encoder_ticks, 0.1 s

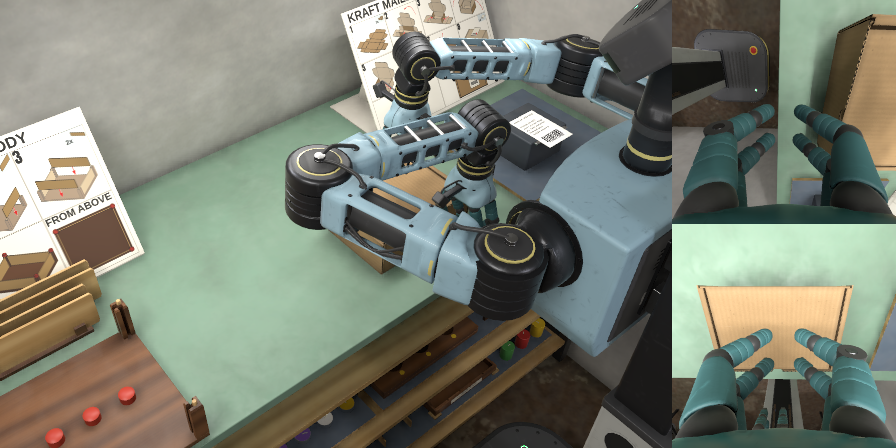R joints 83 12 -77 82 -101 99 -24, 494 4 961, 5 0 -100, 3 -100 0, 22, tips 19 -19 131, 19 19 130, -19 19 130, -19 -19 130. L joints 93 24 -94 125 -91 86 102, 314 20 924, 2 0 -100, 100 4 2, 20, tips 19 18 131, 19 -18 131, -19 -18 131, -19 18 131. Torso joints 667. Base. Camera -277 773 1808, 57 -45 -69, -62 -79 0
2997,2181,1173,2975,897,3178,1774,22,19,-19,131,19,19,130,-19,19,130,-19,-19,130,3101,2326,978,3466,1011,3031,3212,20,19,18,131,19,-18,131,-19,-18,131,-19,18,131,667,0,0,2048

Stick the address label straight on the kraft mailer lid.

2997,2181,1173,2976,897,3178,1774,24,19,-20,131,19,21,131,-19,21,131,-19,-21,131,3101,2325,978,3466,1011,3031,3213,20,19,18,131,19,-18,132,-19,-18,131,-19,18,131,667,0,0,2046
